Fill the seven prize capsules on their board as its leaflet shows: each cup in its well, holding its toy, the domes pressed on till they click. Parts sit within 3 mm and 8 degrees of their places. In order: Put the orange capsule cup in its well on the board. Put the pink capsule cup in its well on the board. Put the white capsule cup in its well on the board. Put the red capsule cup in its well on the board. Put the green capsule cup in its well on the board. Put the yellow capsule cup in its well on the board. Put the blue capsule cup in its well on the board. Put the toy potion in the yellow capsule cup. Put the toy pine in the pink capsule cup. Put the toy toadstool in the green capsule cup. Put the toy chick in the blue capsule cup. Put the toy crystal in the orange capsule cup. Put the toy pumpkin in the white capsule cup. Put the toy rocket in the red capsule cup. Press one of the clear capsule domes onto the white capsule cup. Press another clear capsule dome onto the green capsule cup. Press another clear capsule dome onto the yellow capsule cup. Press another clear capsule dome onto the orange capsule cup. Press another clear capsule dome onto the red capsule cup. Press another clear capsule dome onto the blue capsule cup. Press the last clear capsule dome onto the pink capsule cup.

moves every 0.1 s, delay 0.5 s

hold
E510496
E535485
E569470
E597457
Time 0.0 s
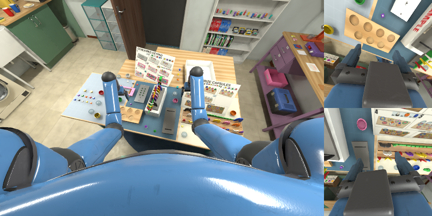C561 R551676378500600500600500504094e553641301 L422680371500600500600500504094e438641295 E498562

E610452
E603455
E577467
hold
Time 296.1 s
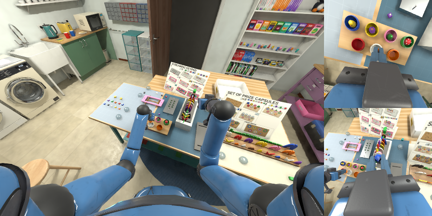C548 R558612370500558581600500500019e556649286 L478678382509592538597500477004e456648286 E500549

L500511500
L500507499
L500504499
L500502500500500500510
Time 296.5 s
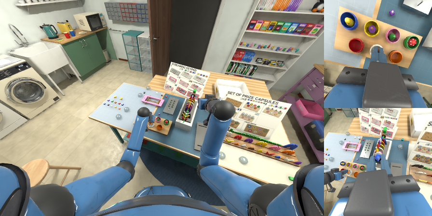C548 R558612370500558581600500500019e556649286 L478685382509592538597500477004e455649284 E500549

hold
hold
hold
hold
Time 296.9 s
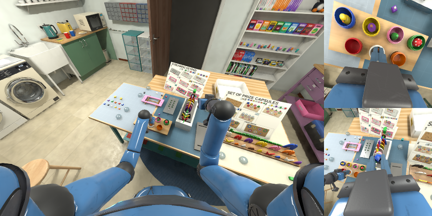C548 R558612370500558581600500500019e556649286 L478690382509592538597500477004e455649283 E500549

hold
L500498500
L500493499
L500486499
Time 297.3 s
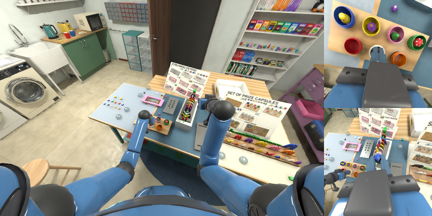C548 R558612370500558581600500500019e556649286 L478691382509592538597500477004e455649283 E500549

L500482500
L500480501
L500482500
L500486500
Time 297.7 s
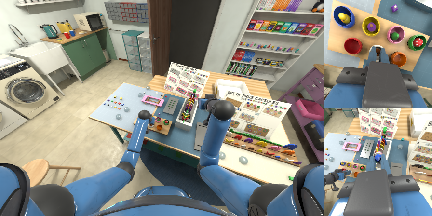C548 R558612370500558581600500500019e556649286 L478691382509592538597500477014e455649283 E500549

L500492500
hold
hold
hold
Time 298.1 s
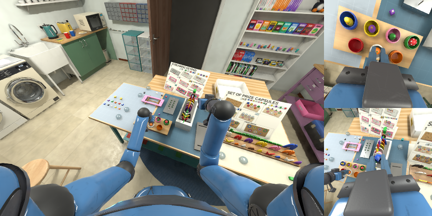C548 R558612370500558581600500500019e556649286 L478683382509592538597500477014e455649284 E500549

R491507501497497499500 L492498490500499500500
R481516501493495499500 L484495480500498500500
R472524502490492498500 L476493470500497500500
R467528502488490497500 L471491464501496500500
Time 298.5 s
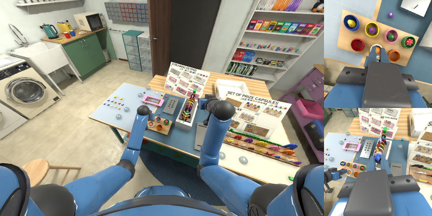C548 R558612370500558581600500500019e556649286 L478679382509592538597500477014e456648285 E500549

R464530502487490496500 L469490461501495499500
R464531503487489496500 L468490460500495500500
R465532503487489496500 L468491460500494500500
R465531503487489496500 L468491460500493500500
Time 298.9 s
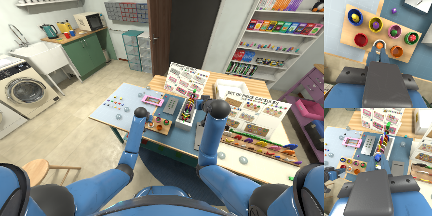C548 R552617370497564577600499505019e555649286 L473678376508592538598500479014e454650281 E500549

R463531502487489496500 L469491461500493500500
R462532502488489496500 L470491463500493501500
R463532503488489495500 L476493470500493501500
R464532503488490494500 L483495480500495500500
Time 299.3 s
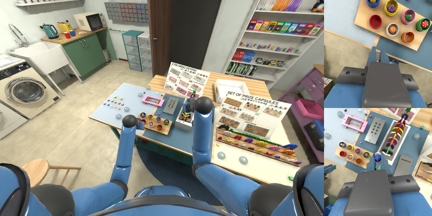C548 R537630372490578562597496522019e550648287 L460674359506592540599500486014e449655266 E500549

R466532502487490494500 L491498490
R467531502487490495500 L497500497499499500500
R470531502487491495500
R472533501487492494500
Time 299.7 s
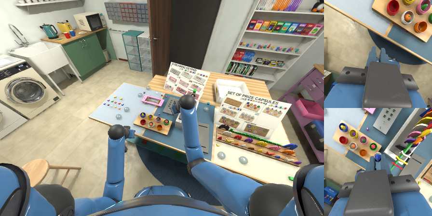C548 R520645373487589543592495539019e545646290 L447670343502591541600500497014e447656251 E500549

R476536500488492494500
R481537499489493494500
R489531499491496495500
R496522499494498497500
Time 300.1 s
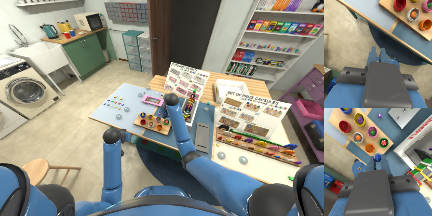C548 R505659374490597523585496553019e538642295 L444669339501591541600499500014e447656246 E500549

R500511500497499499500
hold
hold
hold
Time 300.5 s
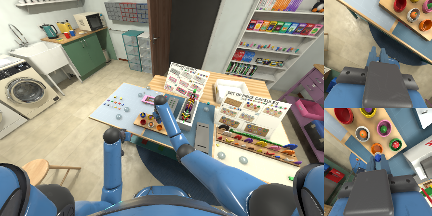C548 R496675374498600504578499562019e531637301 L444669339500591541600499500014e447656246 E500549

R500509499501500501500
R500519499
R500522500
R500520500
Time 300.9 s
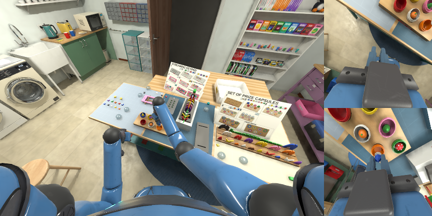C548 R495679374500600500577500563019e529634303 L444669339500591540600499500014e447656246 E500549

R500515500
R500510500
R500505500
R500502500500500500506
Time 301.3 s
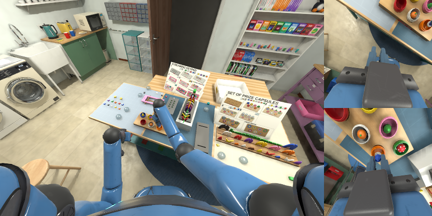C548 R495685374499600500577500563019e530636302 L444669339500591540600499500014e447656246 E500549

hold
hold
hold
R500499500
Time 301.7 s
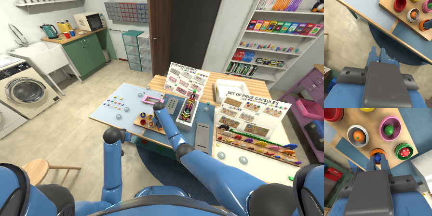C548 R495691374499600500577500563019e530636301 L444669339500591540600499500014e447656246 E500549

R500493499
R500486499
R500482500
R500480500
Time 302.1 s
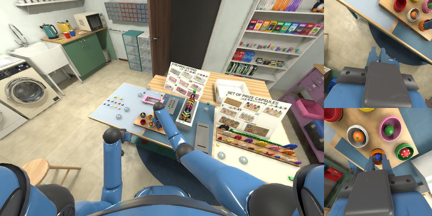C548 R495691374499600500577500563025e530636301 L444669339500591540600499500014e447656246 E500549

R500482500
R500486500
R500492500
hold
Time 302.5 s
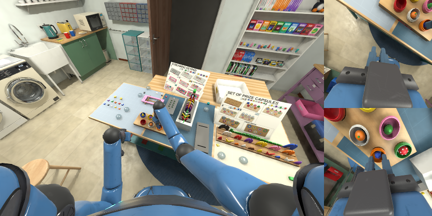C548 R495687373499600500577500563025e530636301 L444669339500591540600499500014e447656246 E500549

hold
hold
R506499490502501501500
R512498480503502501500
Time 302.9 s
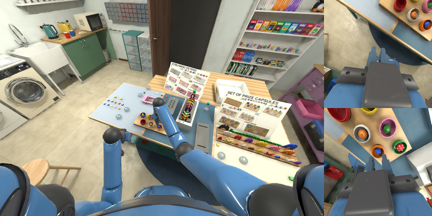C548 R495680374499600500577500563025e530635302 L444669339500591540600499500014e447656246 E500549

R518497470504503502500
R522495463506504503500
R525495459507504504500
R526495459507505504500
R529495461506506504500
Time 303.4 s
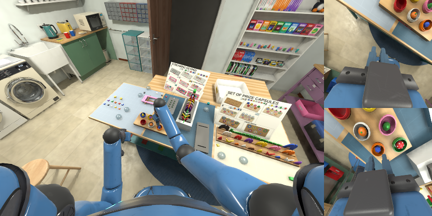C548 R497680371499600502578500563025e531637300 L444669339501591540600499500014e448656246 E500549

R532495465505507503500
R537494470505510503500
R541493476505512503500
R544493483505514503500
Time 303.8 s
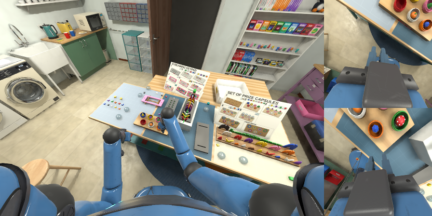C548 R505678357495599511581498559025e540648283 L444669339500591540600499500014e447656246 E500549

R545493490506516502500
R544493497506517502500
R543494502506517502500
R543494505506516501500
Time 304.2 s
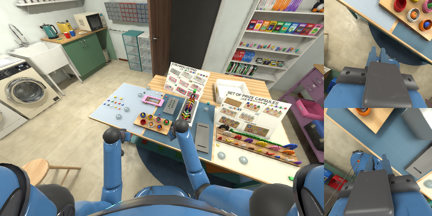C548 R522675341491597522588498547025e550655263 L444669339501591540600499500014e447656246 E500549

R541494505505516501500
R533495504504513501500
R524496504504510500500
R513498502
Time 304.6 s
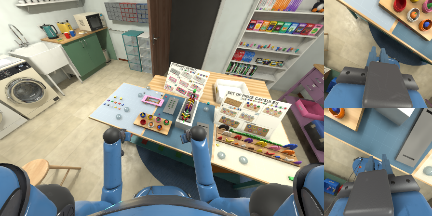C548 R541672337493594532597499524025e555656251 L444669339500591541600499500014e447656247 E500549

R505499501
hold
hold
B500501499
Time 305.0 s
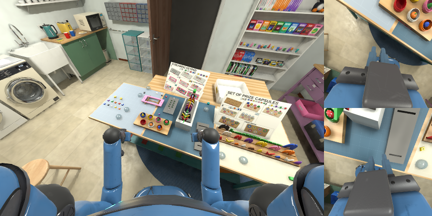C548 R555670339498592539600500505025e555656247 L444669339500591541600499500014e447656246 E500549

B503504491
B507510476
B513517460
B517522447
B520525438
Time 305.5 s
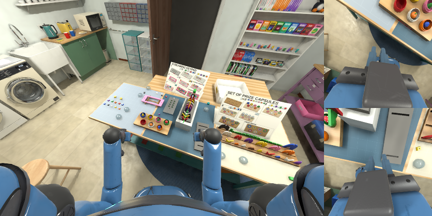C548 R559669339500591541600500501025e555656246 L444669339500591540600499500014e447656246 E500549

B521527435
B520526436
R501500499 B518523441
B515519452
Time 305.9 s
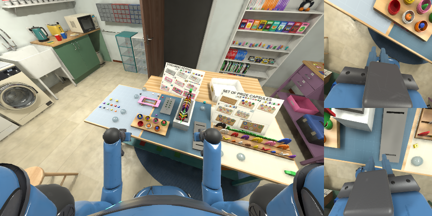C548 R559669340500591541600500501025e554656247 L443669339500591541600500500014e446656247 E500549

L502499499 B510514466
B505507483
B501503493
B498503490
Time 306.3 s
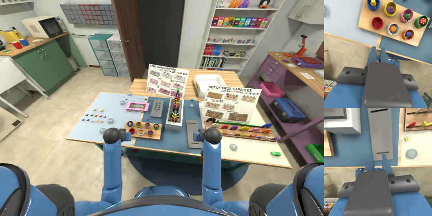C548 R559669339500591541600500501025e555656246 L444669339501591540600499500014e448656246 E500549

B495507481
B493511472
B492514463
B491517455
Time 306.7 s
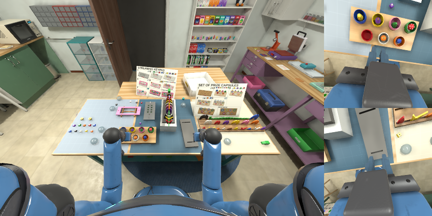C549 R559669339500591541600500501025e555656245 L444669339501592540600499500014e448656246 E500549

B489521447
B488523440
B487525434
B486527429
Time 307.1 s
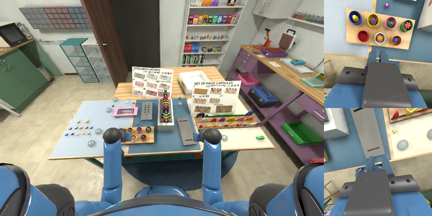C548 R559669339500591541600500501025e554656246 L443669339500591540600500500014e446656246 E500549

B486529425
B485530423
B485531421
B485531420
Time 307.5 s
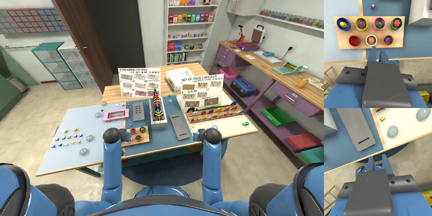C548 R559669339500591541600500501025e555656246 L444669339500591540600499500014e447656246 E500549

B485531420
B485530422
B485529424
B486527428
